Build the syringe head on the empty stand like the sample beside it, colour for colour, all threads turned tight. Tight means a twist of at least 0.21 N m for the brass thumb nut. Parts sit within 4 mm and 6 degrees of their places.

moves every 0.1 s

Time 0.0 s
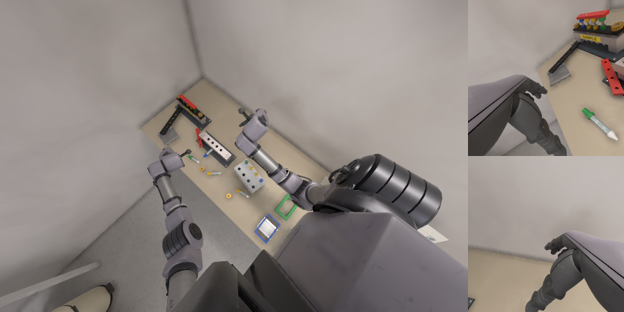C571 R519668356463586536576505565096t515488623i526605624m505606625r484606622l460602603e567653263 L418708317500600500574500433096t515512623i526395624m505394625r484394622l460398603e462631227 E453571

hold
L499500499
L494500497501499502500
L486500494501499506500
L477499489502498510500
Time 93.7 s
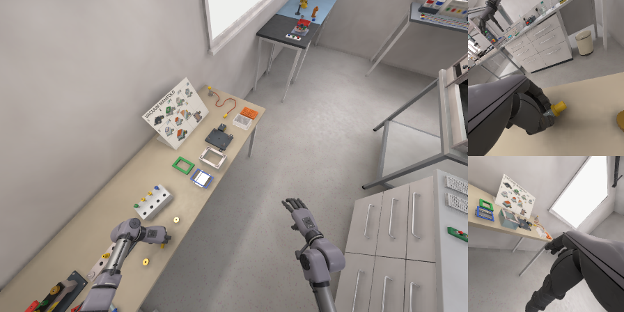C562 R567695274491594533475466591096t515488623i526605624m505606625r484606622l460602603e574645157 L409742247500600493400500502010t515465624i522440625m505440625r488458556l472460552e407648193 E500562

hold
Lt501490497i500506498m500505498r500499500l500499499
Lt500497499i500502499m500502499r500499500l500500499
Lt500501500i500499500m500499500r500501500l500501500
Lr500501500l500501501
Li500499500m500499500
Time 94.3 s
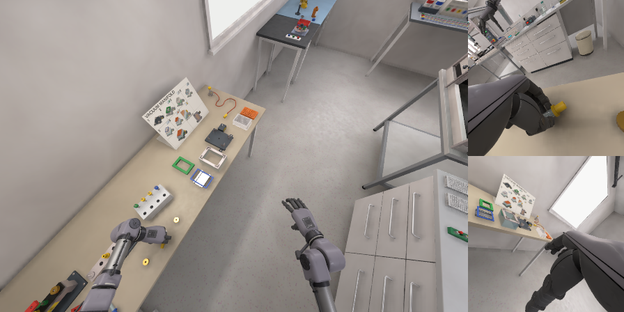C562 R567695274491594533475466591096t515488623i526605624m505606625r484606622l460602603e574645157 L409742247500600493400500502013t515466624i522438625m505438625r488458556l472461552e407648192 E500562

Lt500501500i500499500m500499500
Lt500503500i500497500m500497500
Lt500508500i501493500m500493500r500501503l500500502
Lm500494500r500501505l500501504
Li500497500m500497500r500500506l500501505
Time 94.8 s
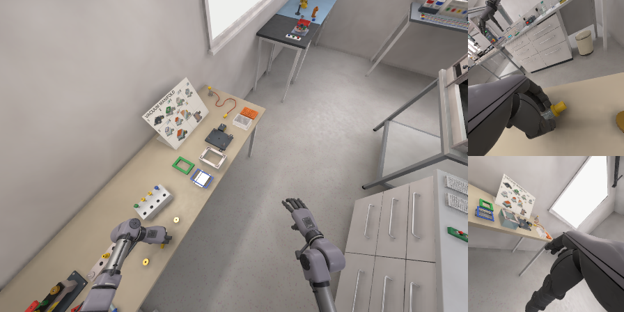C562 R567695274491594533475466591096t515488623i526605624m505606625r484606622l460602603e574645157 L409742247500600493400500502026t515473624i522433625m505432625r488459559l473461554e407648192 E500562

Lr500501506l500501504
Lr500501505l500501503
hold
Ll500500502
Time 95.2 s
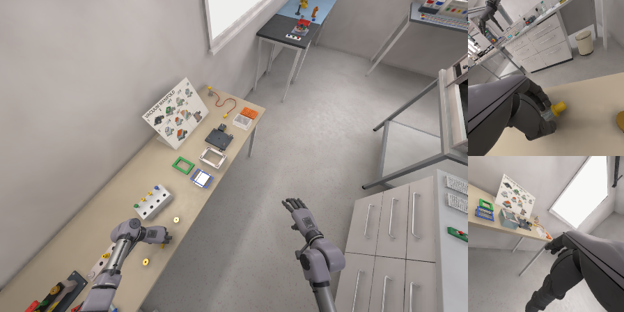C562 R567695274491594533475466591096t515488623i526605624m505606625r484606622l460602603e574645157 L409742247500600493400500502028t515475624i522432625m505432625r489460566l473462559e407648193 E500562

Ll500500501
hold
L499495500500501500500
L499488500
L499479501498499501500
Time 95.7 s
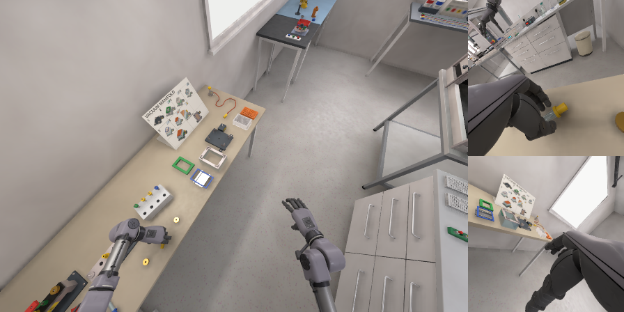C562 R567695274491594533475466591096t515488623i526605624m505606625r484606622l460602603e574645157 L409739247500600493400500502028t515475624i522432625m505432625r489460566l473462559e406647191 E500562

L500475501497496502500t500501500i500499500m500499500
L501482501494492505500
L501492500491489507500
L502498500490486507500
